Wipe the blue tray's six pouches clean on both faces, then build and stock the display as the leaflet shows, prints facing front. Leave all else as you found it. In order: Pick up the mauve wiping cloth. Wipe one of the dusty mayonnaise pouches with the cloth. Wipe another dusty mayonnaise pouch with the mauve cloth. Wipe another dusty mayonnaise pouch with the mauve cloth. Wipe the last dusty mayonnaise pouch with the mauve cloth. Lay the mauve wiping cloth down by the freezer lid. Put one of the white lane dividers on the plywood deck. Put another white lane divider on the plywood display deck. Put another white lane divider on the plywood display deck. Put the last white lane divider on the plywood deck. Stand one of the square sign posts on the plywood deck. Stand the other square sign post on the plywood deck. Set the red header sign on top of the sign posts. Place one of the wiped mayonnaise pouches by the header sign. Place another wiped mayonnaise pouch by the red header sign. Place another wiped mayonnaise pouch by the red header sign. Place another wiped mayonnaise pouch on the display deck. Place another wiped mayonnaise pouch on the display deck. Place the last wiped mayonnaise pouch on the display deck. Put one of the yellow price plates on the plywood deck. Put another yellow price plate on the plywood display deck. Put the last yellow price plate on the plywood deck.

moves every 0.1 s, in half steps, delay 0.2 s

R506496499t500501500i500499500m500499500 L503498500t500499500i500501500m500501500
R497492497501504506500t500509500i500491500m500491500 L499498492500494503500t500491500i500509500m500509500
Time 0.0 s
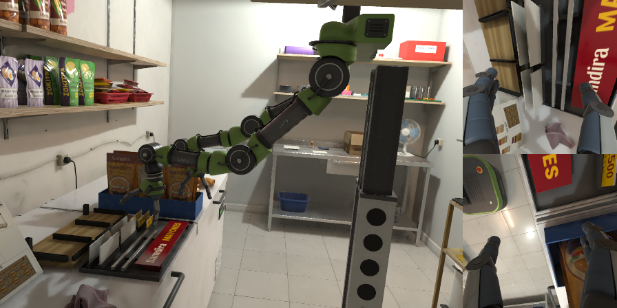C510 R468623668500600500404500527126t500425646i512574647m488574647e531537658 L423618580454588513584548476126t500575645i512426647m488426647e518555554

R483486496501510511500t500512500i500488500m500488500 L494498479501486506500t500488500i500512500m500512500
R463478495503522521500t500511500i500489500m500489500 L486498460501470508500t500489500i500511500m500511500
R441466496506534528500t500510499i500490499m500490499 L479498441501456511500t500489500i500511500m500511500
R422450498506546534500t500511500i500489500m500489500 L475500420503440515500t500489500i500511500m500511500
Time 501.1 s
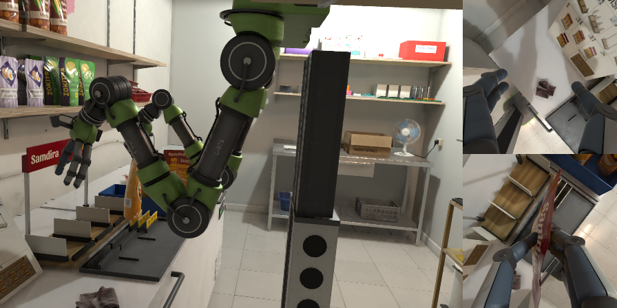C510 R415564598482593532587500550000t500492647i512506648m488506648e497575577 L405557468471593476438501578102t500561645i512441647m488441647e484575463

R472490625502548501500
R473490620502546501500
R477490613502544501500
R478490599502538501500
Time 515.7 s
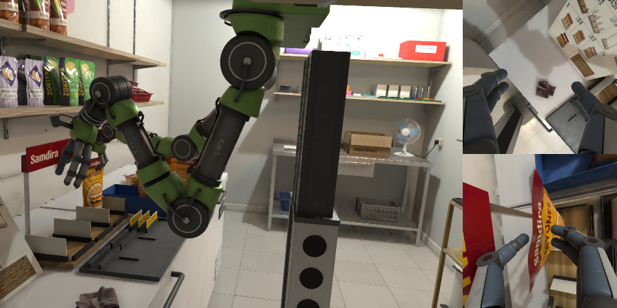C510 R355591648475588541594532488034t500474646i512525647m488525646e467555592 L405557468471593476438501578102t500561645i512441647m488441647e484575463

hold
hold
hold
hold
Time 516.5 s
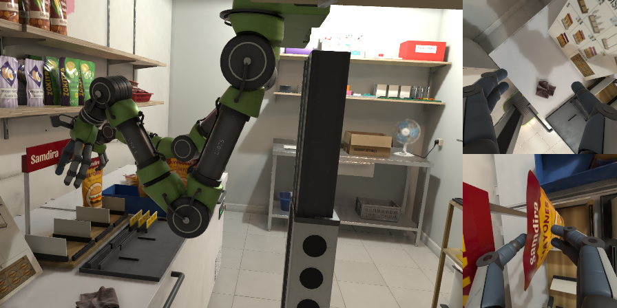C510 R355591648475588541594532488034t500474646i512525647m488525646e467555592 L405557468471593476438501578102t500561645i512441647m488441647e484575463

hold
R504476498
R504454495
R509428489
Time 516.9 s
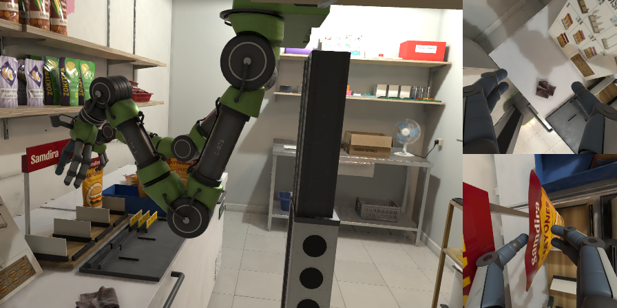C510 R355590648475588541594532488034t500474646i512525647m488525646e467555592 L405557468471593476438501578102t500561645i512441647m488441647e484575463

R515414479
R521404468
R526404462
R525414464
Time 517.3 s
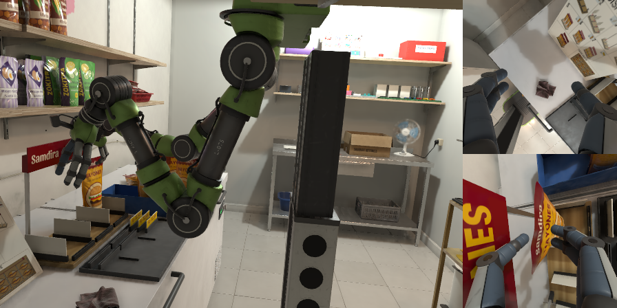C510 R356579646475588541594532489034t500474646i512525647m488525646e467555592 L405557468471593476438501578102t500561645i512441647m488441647e484575463

R522434467500498500500t500496500i500504500m500504500
R526466456499488492500t500490500i500510500m500510500
R533498441498474483500i500509500
R542520421498458475500
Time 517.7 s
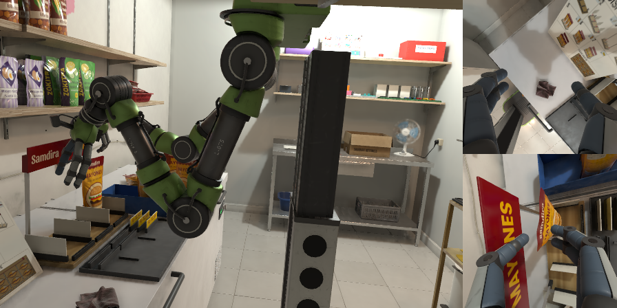C510 R360566640474588541594532489038t500472646i512527647m488527646e467556590 L405557468471593476438501578102t500561645i512441647m488441647e484575463

R549528406499448470500
R553528398499440470500
R554524397500436472500
R553518401501432477500
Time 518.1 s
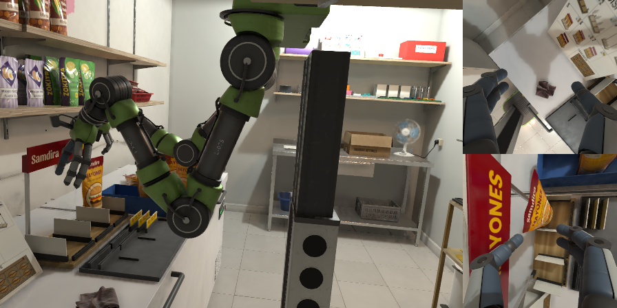C510 R367569627478591535598519511053t500464646i512534647m488535646e471560586 L405557468471593476438501578102t500561645i512441647m488441647e484575463

R552514403502430481500
R551510407501430486500
R552508408502430488500
R553504411502430491500
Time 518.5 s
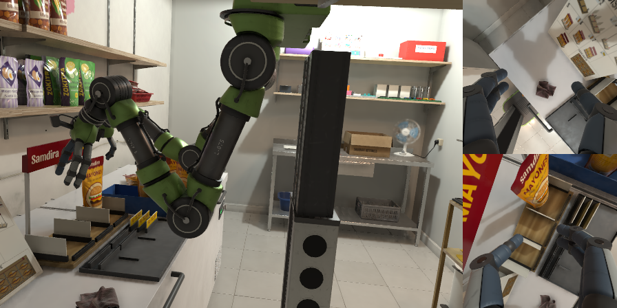C510 R375573610478594528588506548054t500464646i512535647m488535646e476564583 L405557468471593476438501578102t500561645i512441647m488441647e484575463

R553500414504430495500
R552498415504430498500
R552494418503428500500
R552494421503430503500
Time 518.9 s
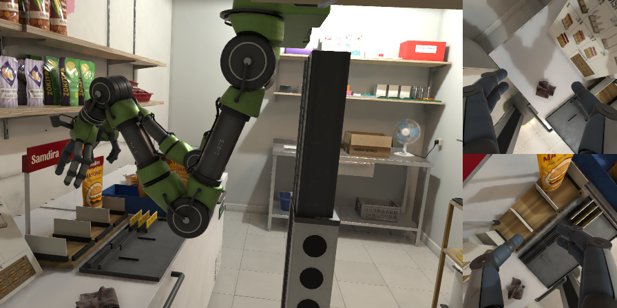C510 R383573596473594520562501579054t500464646i512535647m488535646e481568581 L405557468471593476438501578102t500561645i512441647m488441647e484575463

R551492425502432504500
R544492438502444504500
R534492453502458504500
R521496471500474503500
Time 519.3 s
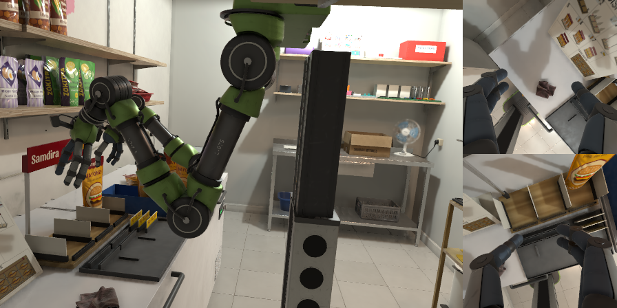C510 R391573582465593510526500596054t500464646i512535647m488535646e485570579 L405557468471593476438501578102t500561645i512441647m488441647e484575463

R511498486
hold
hold
hold
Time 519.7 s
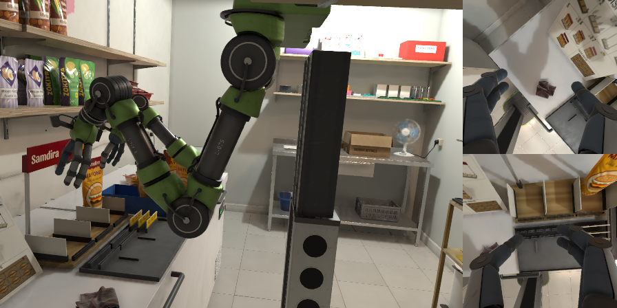C510 R395572577463593505511500599054t500464646i512535647m488535646e486570578 L405557468471593476438501578102t500561645i512441647m488441647e484575463

B500498500
B500493500
B500485500
B500477500
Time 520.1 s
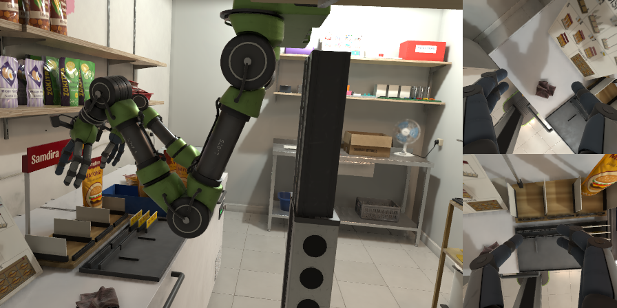C510 R395572578463593505511500599054t500464646i512535647m488535646e486570579 L405557469471593476438501578102t500561645i512441647m488441647e484575464

B500469500
B500462499
B500455499
B500450500
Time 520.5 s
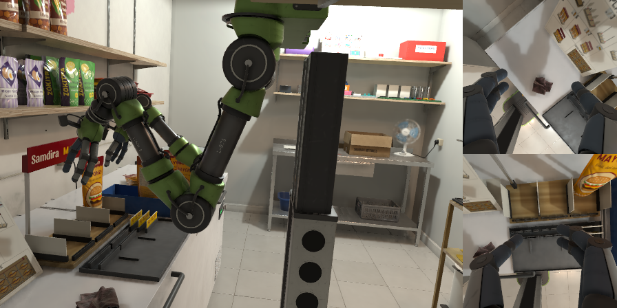C510 R396572591463593505512500599054t500464646i512535647m488535646e488570592 L407557482471593476438501578102t500561645i512441647m488441647e485575477

B500445500
B500441499
B500437499
B501435499
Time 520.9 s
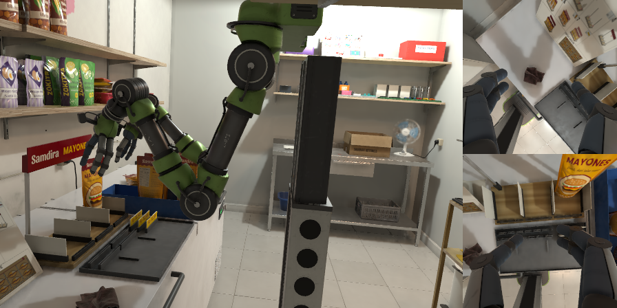C510 R399572614463593505512500599054t500464646i512535647m488535646e491570615 L409557505471593476438501578102t500561645i512441647m488441647e488575500

B501433500
B500433500
B500433499
B500435499
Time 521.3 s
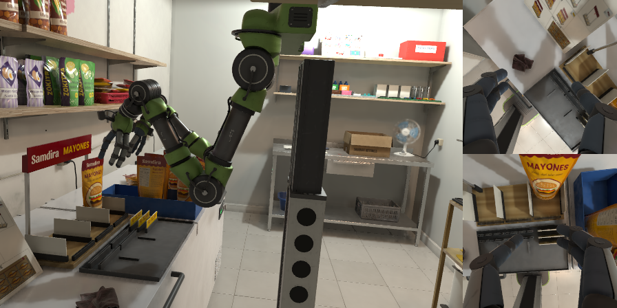C510 R402572644463593504512500599054t500464646i512535647m488535646e494570644 L413557535471593476438501578102t500561645i512441647m488441647e491575529

B500437499
B500440500
B500444499
B500449499
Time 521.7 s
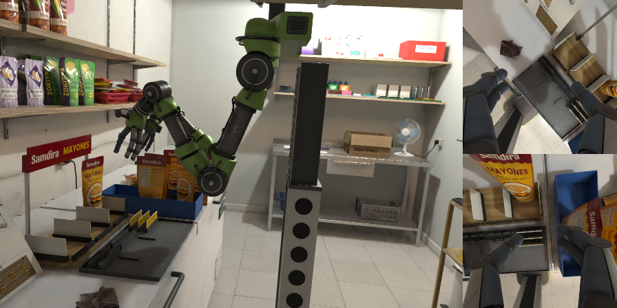C510 R406572672463593504512500599054t500464646i512535647m488535646e497570671 L416557563471593476438501578102t500561645i512441647m488441647e494575556

B500455499
B500461500
B500468500
B500476500
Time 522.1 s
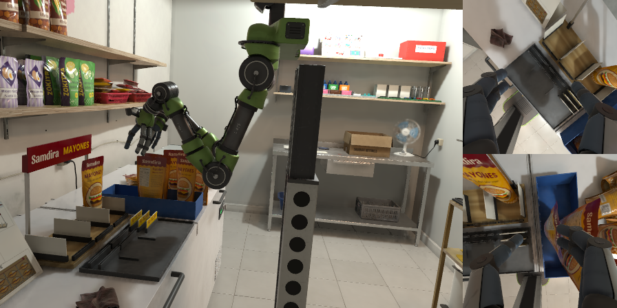C510 R408572692463593504512500599054t500464646i512535647m488535646e500570692 L418557583471593476438501579102t500561645i512441647m488441647e496575576

B500483500
R502498494 B500491500
hold
hold
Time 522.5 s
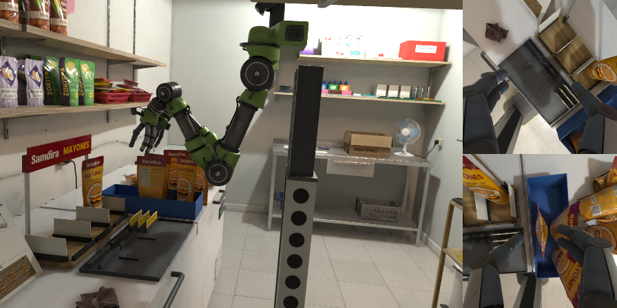C510 R409572700463593504512500599054t500464646i512535647m488535646e501570699 L419557591471593476438501579102t500561645i512441647m488441647e498575584

hold
hold
hold
hold
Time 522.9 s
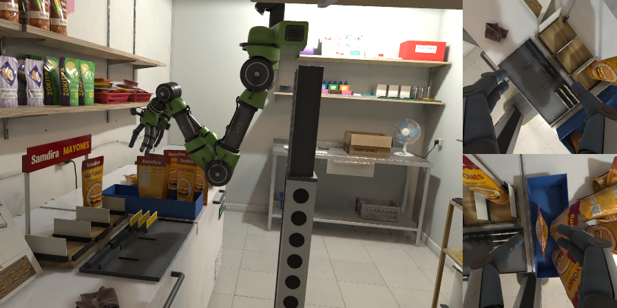C510 R409572699463593505512500599054t500464646i512535647m488535646e501570699 L419557590471593476438501579102t500561645i512441647m488441647e497575584

R505520504t500505500i500495500m500495500
R506544502500498500500
R507572504t500505500i500495500
R507586504t500506500i500495500m500495500
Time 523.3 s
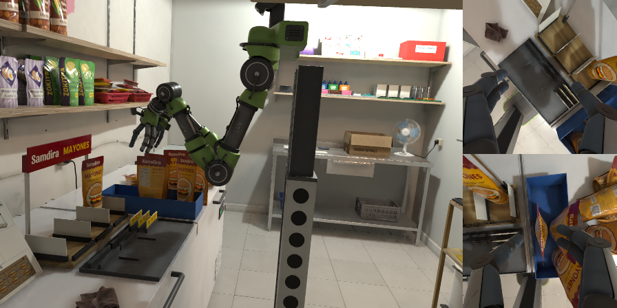C510 R410575700463593505512500599048t500467646i512532647m488532646e503571699 L419557591471593476438501579102t500561645i512441647m488441647e497575584

R506588505500498500500t500506500i500495500m500495500
R506582505t500506500i500495500m500495500
R505570504i500495500m500495500
R504562501t500503499i500498500m500498500
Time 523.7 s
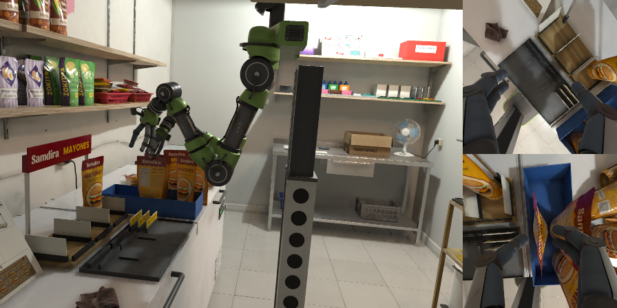C510 R410589701463593504511500599036t500474646i512526647m488527646e509574698 L419557590471593476438501579102t500561645i512441647m488441647e497575584

R503552500t500507498i500495499m500495499
R503546500t500501500i500499500m500499500
R503530500
Rt500497501
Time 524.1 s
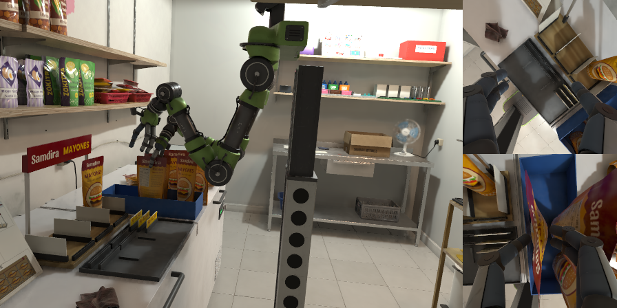C510 R410599701463593504511500599026t500479645i512522646m488523646e513575697 L419557590471593476438501579102t500561645i512441647m488441647e497575584

R503504500
Rt500504500i500496500m500497500
Rt500505500i500495500m500496500
Rt500505500m500496500
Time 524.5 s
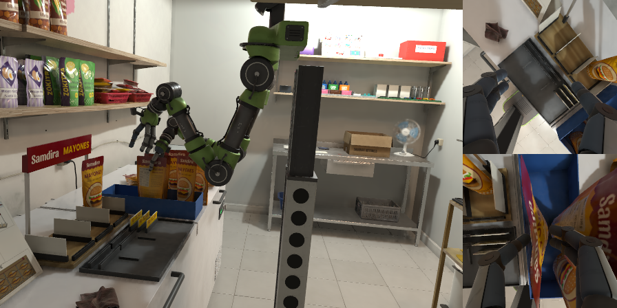C510 R411601701463593504511500599026t500478646i512521647m488522646e513575697 L419557590471593476438501579102t500561645i512441647m488441647e497575584

Rt500505500i500495500m500496500
Rt500505500i500495500m500496500
Rt500505500i500495500m500496500
Rt500505500i500495500m500496500
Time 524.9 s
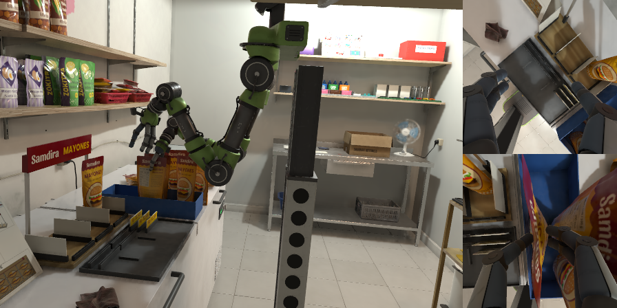C510 R411601701463593504511500599017t500483646i512516647m488518646e513575697 L419557590471593476438501579102t500561645i512441647m488441647e497575584

Rt500505500i500495500m500496500
Rt500505500i500495500m500496500
Rt500505500i500495500m500496500
Rt500506500i500495500m500496500
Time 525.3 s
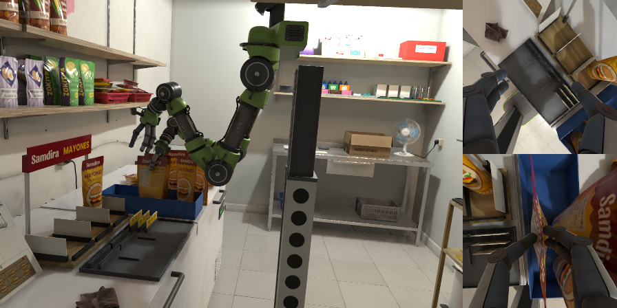C510 R411601701463593504511500599006t500489646i512511647m488514646e513575697 L419557590471593476438501579102t500561645i512441647m488441647e497575584

Rt500506500i500494500m500495500
Rt500507499i500494499m500495500
Rt500507499i500493499m500495500
Rt500503498i500493499m500494499
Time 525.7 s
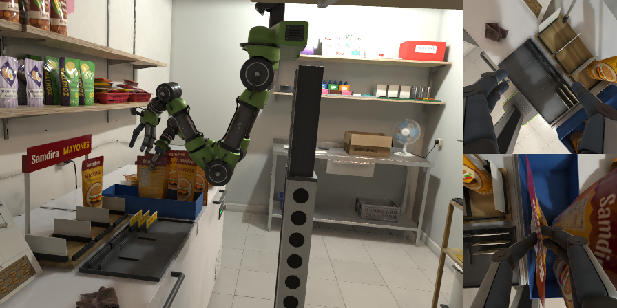C510 R411601701463593504511500599000t500493647i512507647m488510647e513575697 L419557590471593476438501579102t500561645i512441647m488441647e497575584

Rm500493499
Rt500503498m500493499
Rm500493499
Rt500504498i500497499m500497499
Rt500512495i500491496m500492496
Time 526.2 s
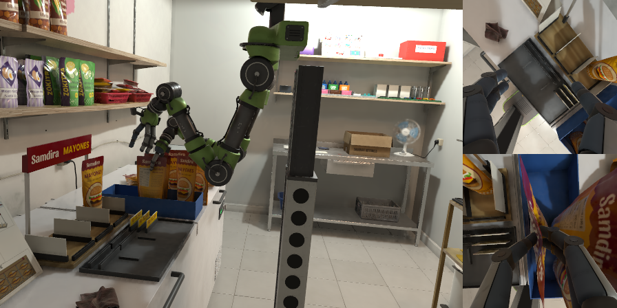C510 R411601701463593504511500599000t500491647i512504648m488507648e513575697 L419557590471593476438501579102t500561645i512441647m488441647e497575584

Rt500520490i500485493m500486493
Rt500524487i500482491m500482491
Ri500482490
hold
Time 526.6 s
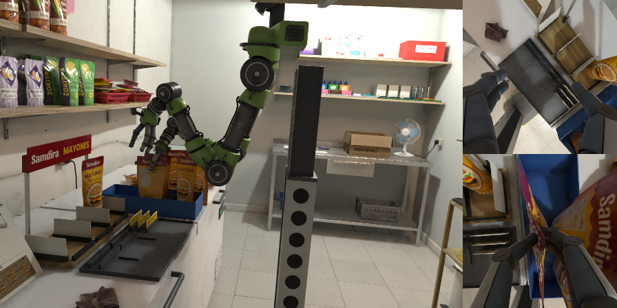C510 R410601701463593504511500599000t500492646i512503648m488506648e513575697 L419557590471593476438501579102t500561645i512441647m488441647e497575584

hold
hold
hold
R501498498
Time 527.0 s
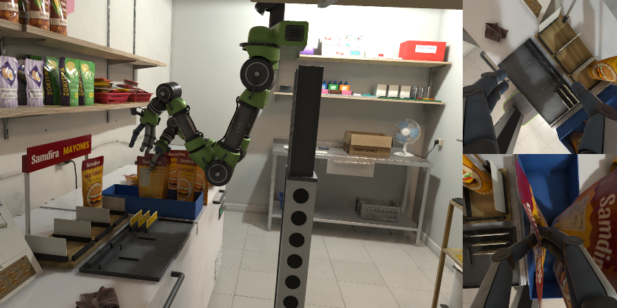C510 R410601701463593504511500599000t500492646i512502647m488506648e513575697 L419557590471593476438501579102t500561645i512441647m488441647e497575584

Rm500483491
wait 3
R503476500
R503452500
R503424500
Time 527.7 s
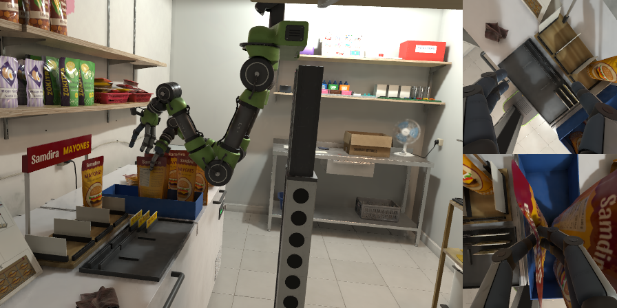C510 R410600701463593504511500599000t500492646i512502647m488506648e513575697 L419557590471593476438501579102t500561645i512441647m488441647e497575584

R503400500
R504384498
R505382497i500483492
R505376497i500484492
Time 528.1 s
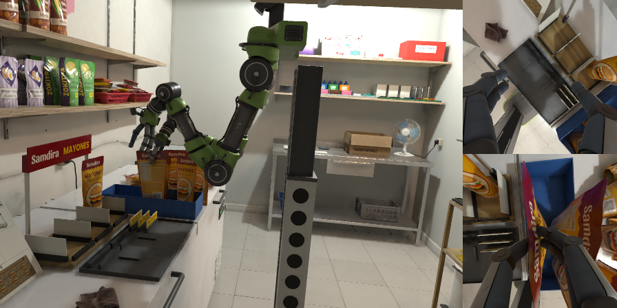C510 R410588701463593504511500599000t500492647i512501646m488505647e509574698 L419557591471593476438501579102t500561645i512441647m488441647e497575584

R506380499
R506398499
R504424498
R504452498
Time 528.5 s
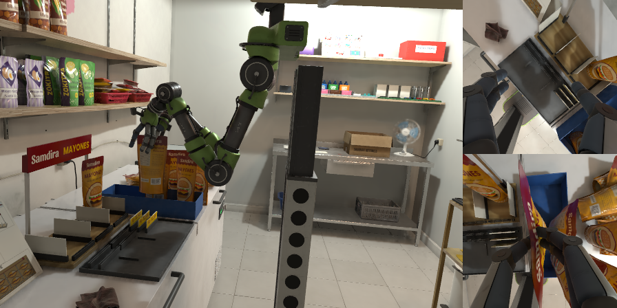C510 R410569701463593504511500599000t500491647i512500645m488505647e500570700 L419557590471593476438501579102t500561645i512441647m488441647e497575584

hold
Rt500525486
hold
hold
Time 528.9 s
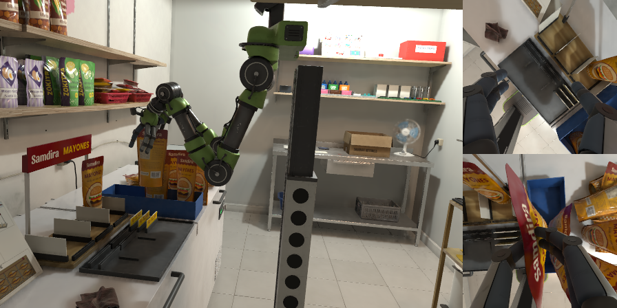C510 R410564701463593504511500599000t500489648i512499645m488503645e497568701 L419557590471593476438501579102t500561645i512441647m488441647e498575584

hold
hold
Rm500486494 B500502500
B500506500
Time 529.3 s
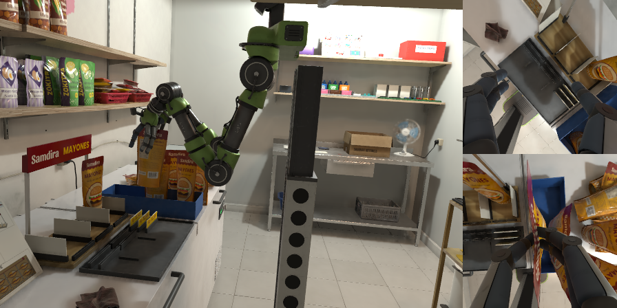C510 R410564701463593504511500599000t500489648i512499645m488503645e497568701 L419557590471593476438501579102t500561645i512441647m488441647e498575584

B500511500
B500518500
B500525500
Rm500486493 B500531500
